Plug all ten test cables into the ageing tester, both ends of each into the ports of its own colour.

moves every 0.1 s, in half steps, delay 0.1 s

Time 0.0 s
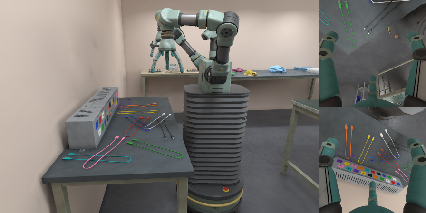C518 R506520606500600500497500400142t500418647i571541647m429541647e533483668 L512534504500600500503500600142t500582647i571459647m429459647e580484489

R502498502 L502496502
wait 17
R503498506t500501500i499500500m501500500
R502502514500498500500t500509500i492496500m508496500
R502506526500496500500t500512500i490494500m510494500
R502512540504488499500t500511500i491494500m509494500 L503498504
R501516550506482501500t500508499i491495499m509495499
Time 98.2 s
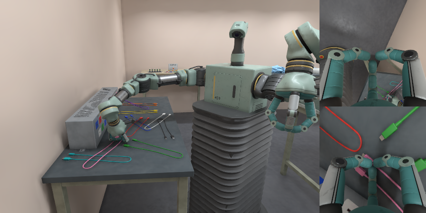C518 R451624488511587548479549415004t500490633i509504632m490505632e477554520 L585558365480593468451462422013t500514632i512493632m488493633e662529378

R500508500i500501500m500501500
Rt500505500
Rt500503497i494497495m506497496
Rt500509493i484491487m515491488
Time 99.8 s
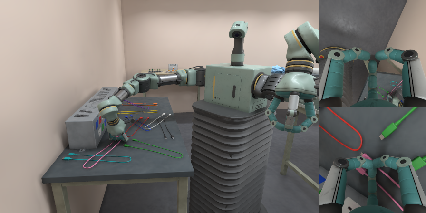C518 R451622487512587548479549415000t500494631i507502632m493502631e477552519 L585558365480593468451462422013t500514632i512493632m488493633e662529378

R501468504
R501464504t500517485
R500468502
R503476504
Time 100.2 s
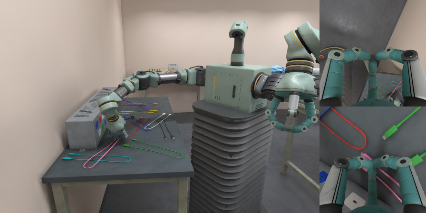C518 R451618487512587548479549415000t500495632i507502632m493503631e477550520 L585558365480593468451462422013t500514632i512493632m488493633e662529378

R503484504
hold
hold
R500498502
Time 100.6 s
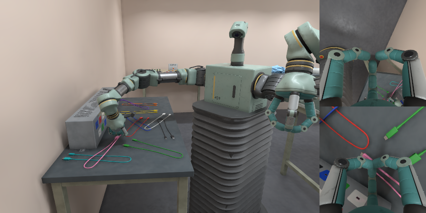C518 R451615487512587548479549415000t500495632i507502632m493503631e477548520 L585558365480593468451462422013t500514632i512493632m488493633e662529378

hold
hold
hold
R503486504500492500500
R503476504500484500500
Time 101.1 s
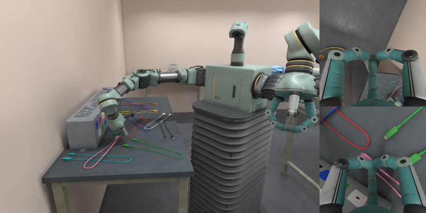C518 R451615487512587548479549415000t500495632i507502632m493503631e477548520 L585558365480593468451462422013t500514632i512493632m488493633e662529378

R503466504500472500500
R503466504502464500500
R504466501502458502500
R504466501502456502500
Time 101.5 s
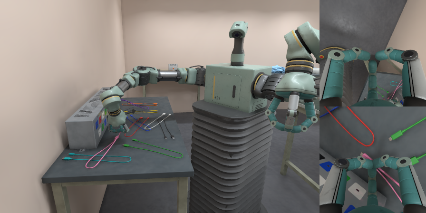C518 R451610487502587550496550413000t500495632i507502632m493503631e477542521 L585558365480593468451462422013t500514632i512493632m488493633e662529378

R505464503502456502500
R503460504502456500500
R503460504502456500500
R503460504500456500500
